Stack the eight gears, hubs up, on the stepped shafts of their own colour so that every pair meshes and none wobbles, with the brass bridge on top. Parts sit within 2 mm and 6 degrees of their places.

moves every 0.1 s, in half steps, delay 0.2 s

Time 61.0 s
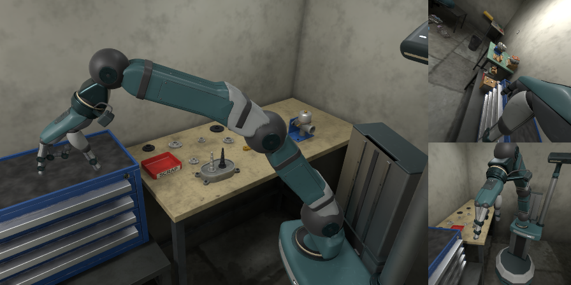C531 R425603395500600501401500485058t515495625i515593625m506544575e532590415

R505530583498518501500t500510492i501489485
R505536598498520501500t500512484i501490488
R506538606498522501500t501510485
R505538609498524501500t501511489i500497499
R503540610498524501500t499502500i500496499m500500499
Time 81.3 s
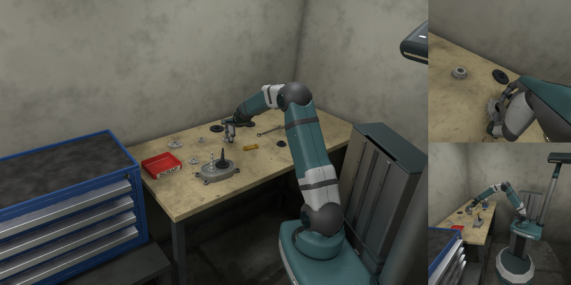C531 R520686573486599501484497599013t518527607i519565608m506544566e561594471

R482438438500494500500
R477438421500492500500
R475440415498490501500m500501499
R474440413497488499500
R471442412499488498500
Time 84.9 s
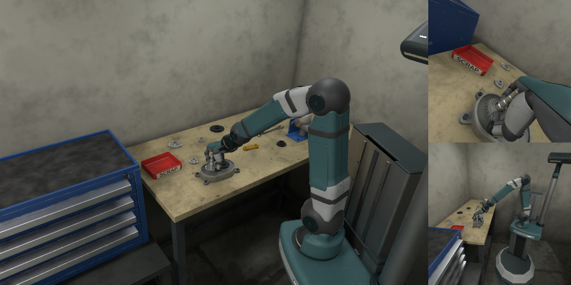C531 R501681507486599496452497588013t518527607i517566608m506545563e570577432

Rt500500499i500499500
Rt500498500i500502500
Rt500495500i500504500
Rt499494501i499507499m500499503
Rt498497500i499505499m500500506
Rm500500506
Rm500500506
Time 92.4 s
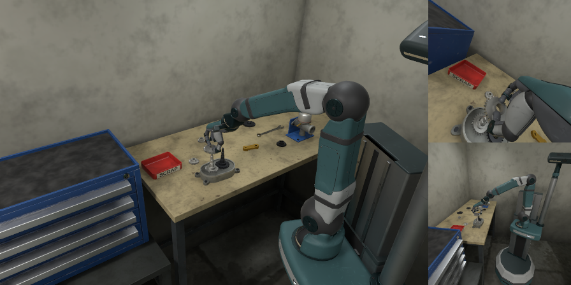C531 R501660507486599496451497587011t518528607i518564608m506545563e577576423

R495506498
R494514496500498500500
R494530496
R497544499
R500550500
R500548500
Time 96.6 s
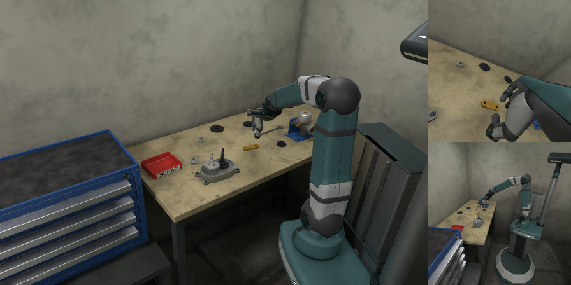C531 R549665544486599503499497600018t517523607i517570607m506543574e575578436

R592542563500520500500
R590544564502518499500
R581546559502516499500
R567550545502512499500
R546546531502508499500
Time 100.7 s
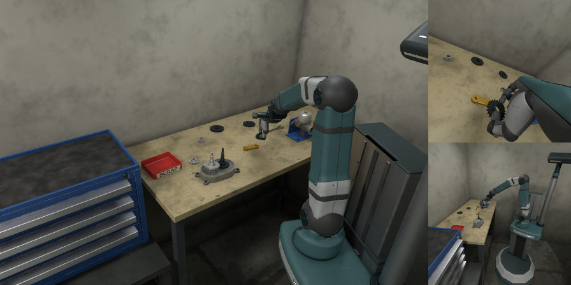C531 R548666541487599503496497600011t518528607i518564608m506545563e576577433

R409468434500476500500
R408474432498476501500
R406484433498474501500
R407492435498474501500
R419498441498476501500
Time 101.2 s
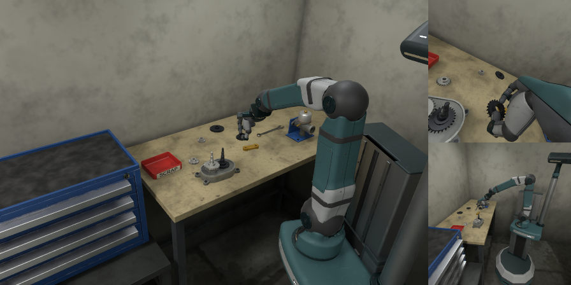C531 R524658523487599499473497596011t518528607i518564608m506545563e577576423

R431502451499482503500
R454510468501488502500
R475516482
R488512492498498501500
hold
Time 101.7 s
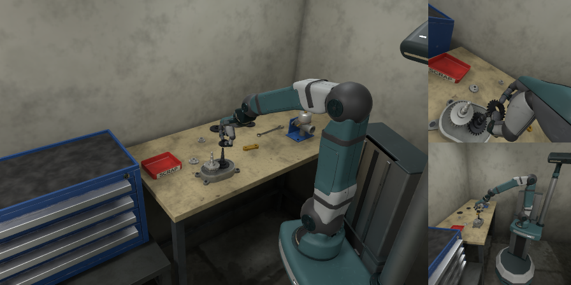C531 R512660515486599498462497592011t518528607i518564608m506545563e578576422

hold
hold
R500508500
R500518500
R500534500
R500544500
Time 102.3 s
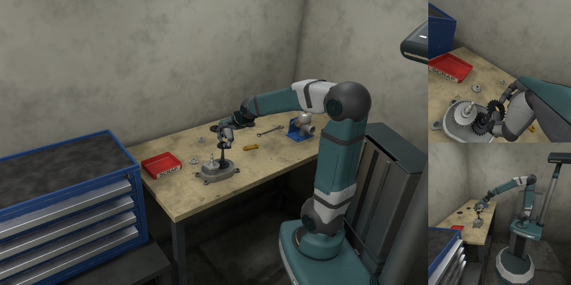C531 R511662514486599497462497592011t518528607i518564608m506545563e577576423

R500548500
R500544500
R500536500
R500528500
R500520500t499513494
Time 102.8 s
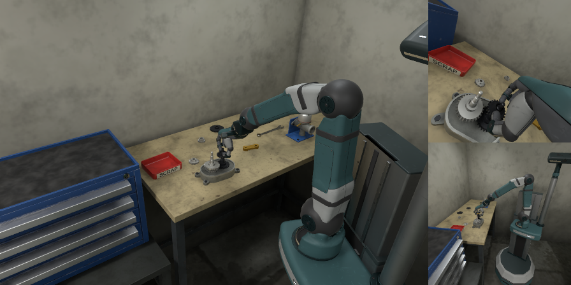C531 R511673514486599497462497592011t518528607i518564608m506545563e574577428

R500518500
R500512500
hold
hold
hold
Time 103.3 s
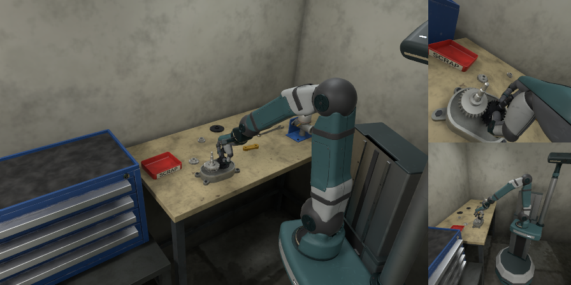C531 R511677514486599497462497592011t517528607i518564608m506545563e573577429

Rt500507497i501493497
Rt501500500i500499500
Rt500498500i500502500
Rt500495501i500504499
Rt499494500i500505499
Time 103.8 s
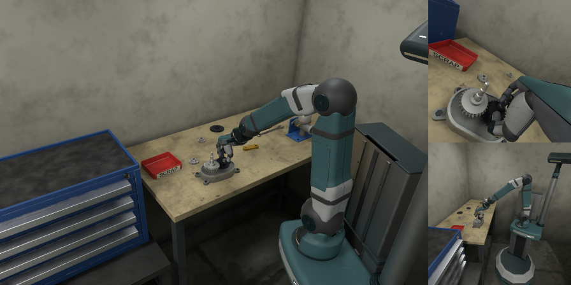C531 R511677514486599497462497592012t517528607i518564608m506545563e573577429

Rt499497500i499505500m500499504
Rt500499499i499503500m500500506
Rt500501499m500500506
R500494500m500500506
R500484500m500499505
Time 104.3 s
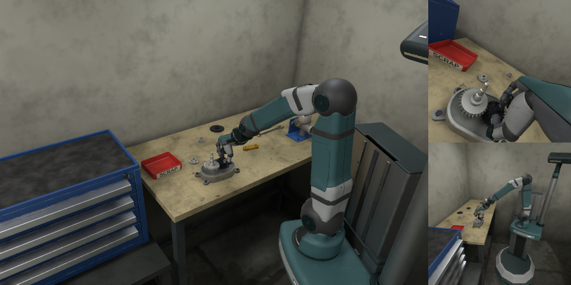C531 R511677514486599497462497592019t516523607i517570608m506544568e573577429

R500466500m500500504
R500446500
R500430504t500502500i500499500m500500501
R500422511t501505499i501496499m500500499
R499434538500504500500t500502500i500498500m500500501
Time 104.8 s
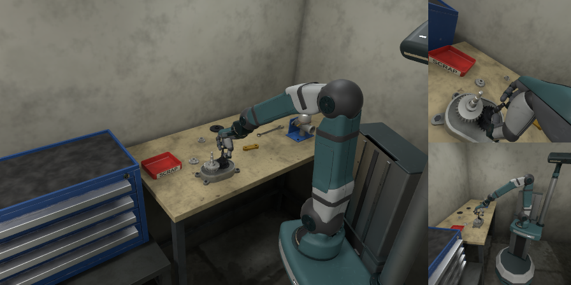C531 R511667515486599497462497592018t516524606i517570608m506544574e576576425

R496460573500508500500t501504499i501495499m500500498
R495486600500510500500t500499501i500501501m500500501
R495498611500510500500
R497506612500512500500
R498518614503510501500
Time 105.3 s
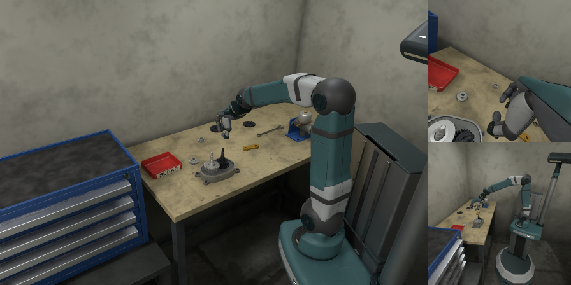C531 R510657533486599498468498595014t517527607i517568608m506544574e571578435

R498530614503510501500
R499536609503508501500
R498540607502508499500
R498542607502508499500
R497542610503508501500
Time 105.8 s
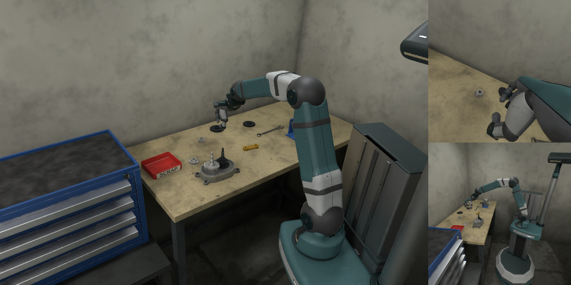C531 R509664562486599499475498597015t517526607i517569608m506544574e561587458

R496542608503506501500
R498542607503506501500
R498542607503506501500
R498546597
R498550577500504500500
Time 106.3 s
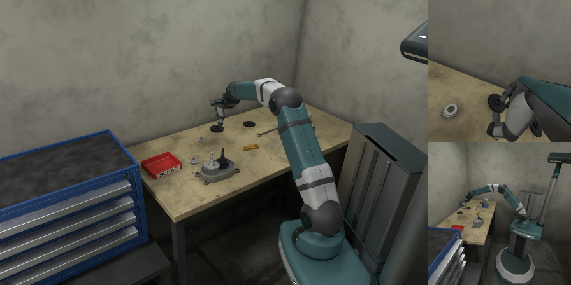C531 R508675590486599500481497598016t517526607i517569608m506544574e555605481

R498546551
R499536529503502501500
R501522513
hold
hold
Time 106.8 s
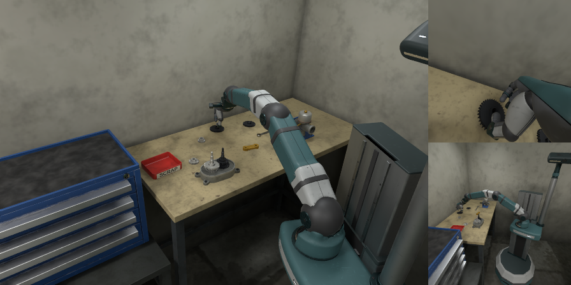C531 R507685602486599500483497599016t517526607i517569608m506544574e553620492

hold
R500508500
R500518500
R500524500
R500520500
R500514500
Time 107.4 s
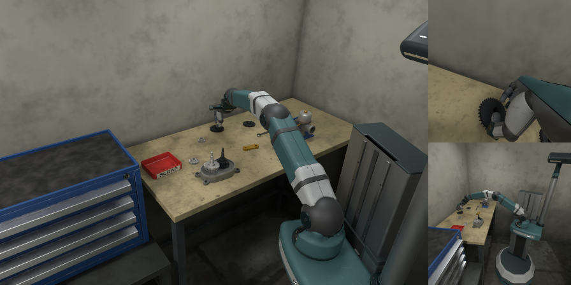C531 R507687602486599501483497599016t517526607i517569608m506544574e553621492

R500508500
hold
Rt501505500i501495500
hold
Ri500495500
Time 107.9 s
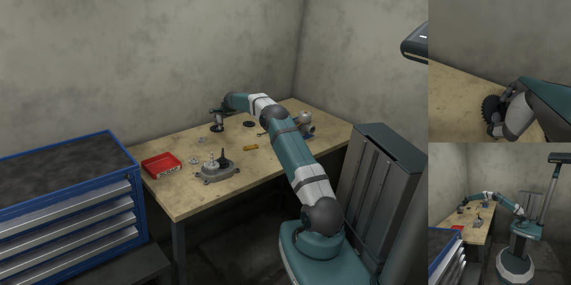C531 R507690602486599501483497599014t517526607i518568608m506544574e553622492

Rt500498500i500495500
Rt500500499i500497499
Rt500506497i501492496m500500497
Rt501513495i502488493
Rt501514494i502487492m500500497
R500498500t502516493i503485492m500500497
R500490500i503484492m500500497
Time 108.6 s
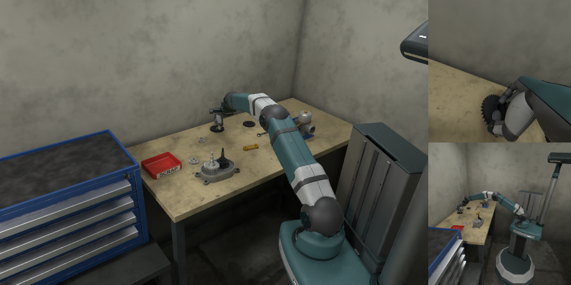C531 R507690602486599501483497599009t518529606i518563608m506544572e553622492

R500478500m500500497
R501458493i503484491m500500497
R501444482
R502442449500498500500m500500497
R504450418500496500500
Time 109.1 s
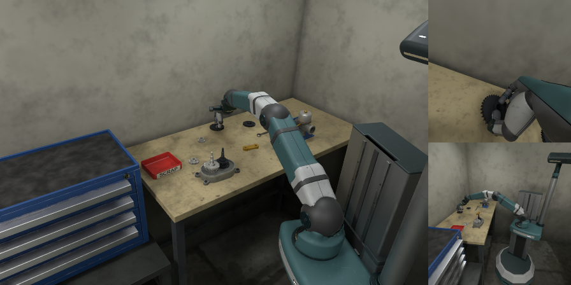C531 R508685601486599501483497599009t518529607i518563608m506544567e553618490

R505454398500494500500t500516492m500500497
R504458396500494500500
R504460396497494499500
R505460394497494499500m500501499
R503458394497494499500
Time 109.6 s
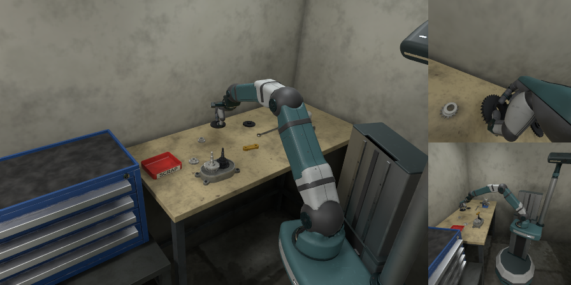C531 R509673579486599501479496598009t518530607i518563609m506544563e558595470

R503458394500494500500
R503460394500492500500
R502462393497492499500
R502468393497492499500
R501474391497490499500
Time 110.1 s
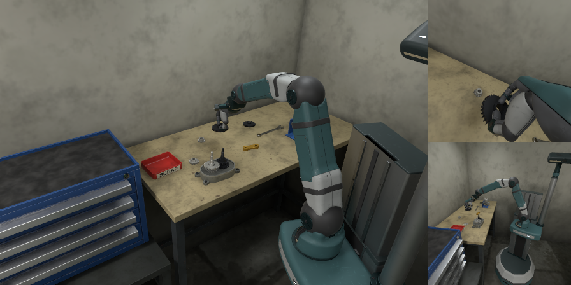C531 R510662552485599501473496596009t518530607i518563609m506545563e565581447

R503484390499488498500
R501492391499488498500
R501498404498490501500
R499500422498492501500
R498508449497494499500
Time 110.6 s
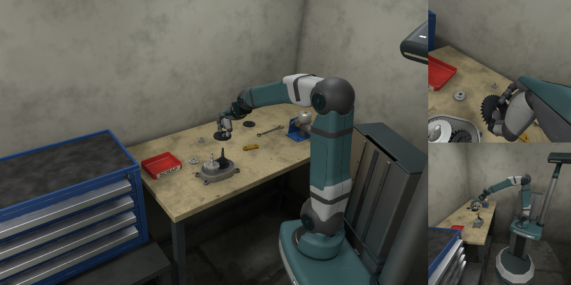C531 R511658524486599499464496593009t518530607i518563609m506545563e575576426

R497514473
hold
hold
hold
R500500500
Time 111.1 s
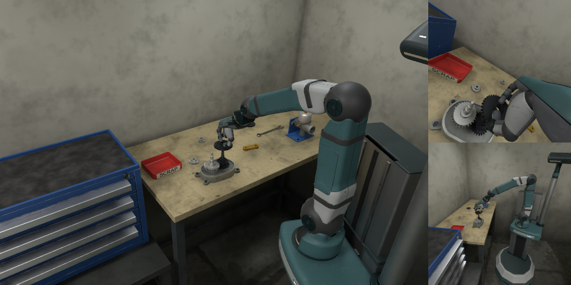C531 R512660515486599497461497592009t518530607i518563609m506545563e578576422

R500500500500500500500
R499506498
R499512498
R500522500
R500526500
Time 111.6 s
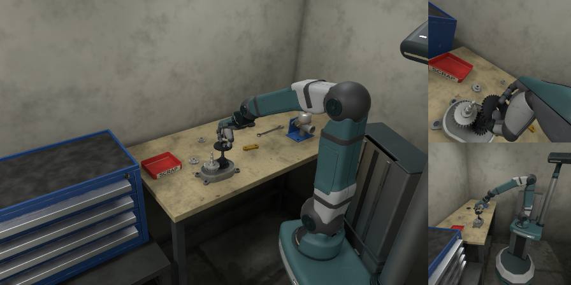C531 R511662514486599497461497592009t518530607i518563609m506545563e577576422

R500532500
R500534500
R500530500
R500524500
R499520498
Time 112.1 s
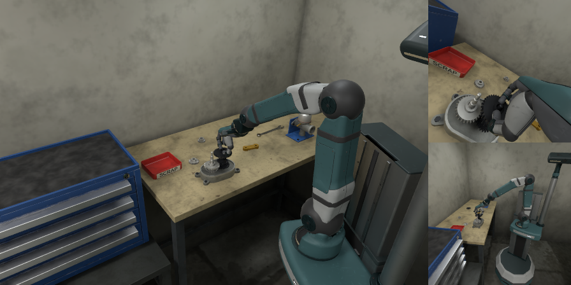C531 R511670514486599497461497592009t518530607i518563609m506545563e575576426

R500516500
R500508500
hold
R500500500
hold
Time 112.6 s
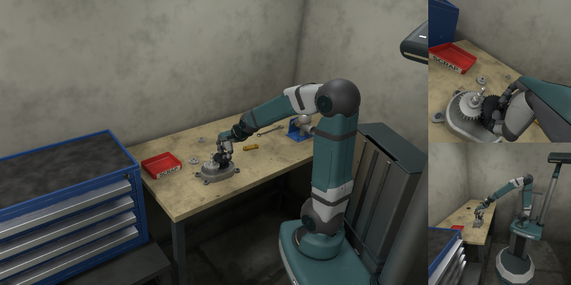C531 R511674514486599497461497592009t518530607i518563609m506545563e574577428

Rt500512494i502487493
Rt500504498i501495498
Rt500499500i500501500
Rt500496501i500503500
Rt500494500i500505499
Rt499494501i499506499m500499505
Rt499498499i499504499m500499506
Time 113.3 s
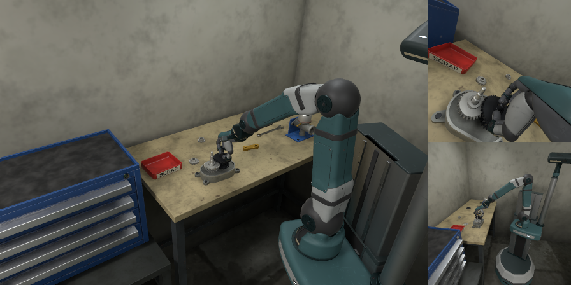C531 R511674514486599497461497592012t517527607i518565609m506545563e574577428

Rt500501499m500500507
Rm500500506
R500490500i500499500m500500505
R500478500
R500456500m500500502
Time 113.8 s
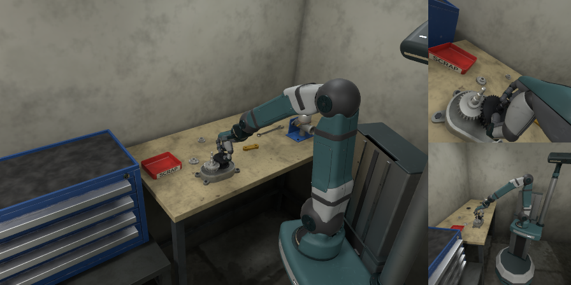C531 R511674514486599497461497592017t517525606i517569608m506544571e574577427

R499438503
R493432518
R486440539500502500500
R475464569500504500500
R466486593500504500500
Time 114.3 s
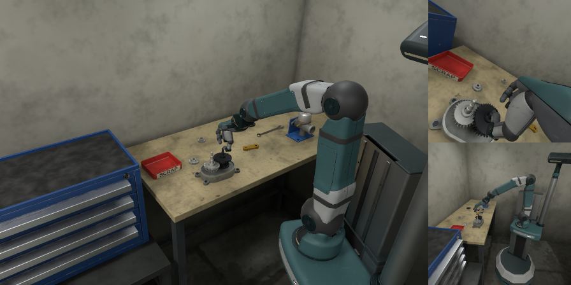C531 R510660517486599498462497592016t517525606i517569608m506544574e576576425

R461502603500504500500
R462510605500504500500
R465522602503504501500
R465540597503504501500
R467554592
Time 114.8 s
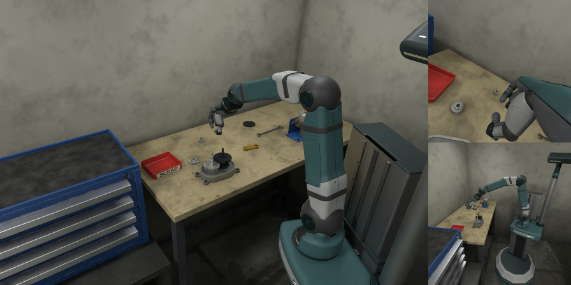C531 R501658541487599497465498594016t517525606i517569608m506544574e563581446

R469564587501504502500
R471568584
R471568580503502501500
R476564567503502501500
R484560548
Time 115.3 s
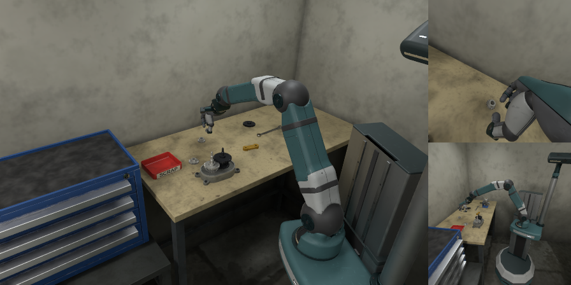C531 R493673564486599497468498595016t517525606i517569608m506544574e552595468

R490546528
R495530515
R501514506
hold
hold
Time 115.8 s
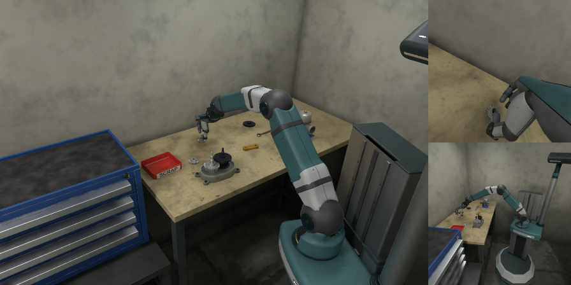C531 R489685573486599498468497595016t517525606i517569608m506544574e549603476

hold
R499508498
R499518498
R500522500
R500520500
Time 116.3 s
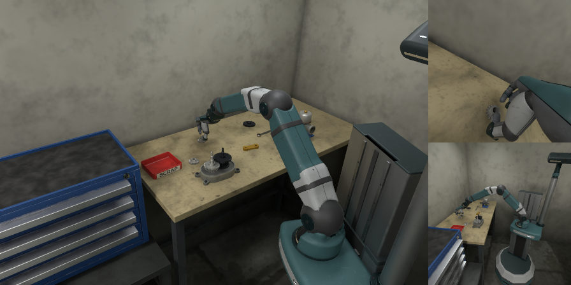C531 R490687573486599499468497595016t517525606i517569608m506544574e549603476

R500514500
R500508500
hold
hold
R500500500t500505500i500495500
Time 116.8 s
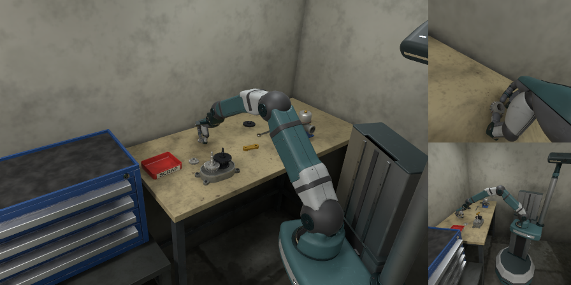C531 R490690573486599499468497595016t517525606i517569608m506544574e548604477

hold
Ri500495500
Rt500499500i500499500
Rt500502498i501496498m500500499
Rt501507497i502492496m500500497
R500498500t501510496i502490495
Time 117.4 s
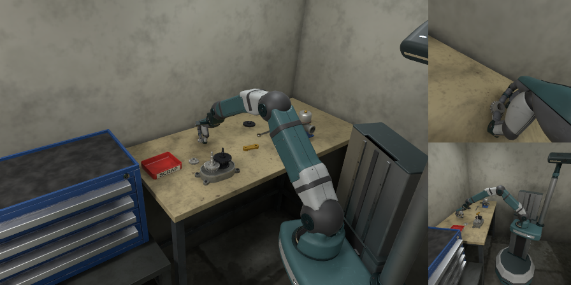C531 R490690573486599499468497595011t517528607i517565608m506544574e548604477

R500490500t501510496m500500497
R500480500t501512495i501489495m500500497
R500464496m500500497
R502448488m500500497
R507440465500498500500m500500497
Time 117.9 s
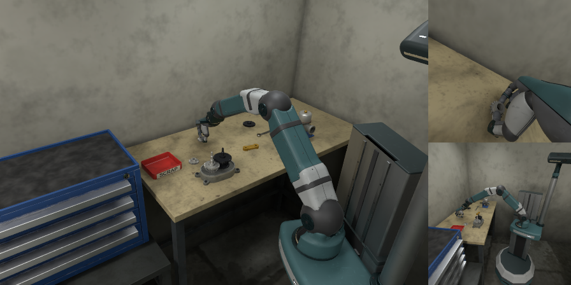C531 R490686573486599499468497595010t517529607i518564607m506544569e549603475

R511438439500496500500
R514440420500496500500m500500497
R513442414500494500500
R515442411497494499500
R515442411497494499500m500501498
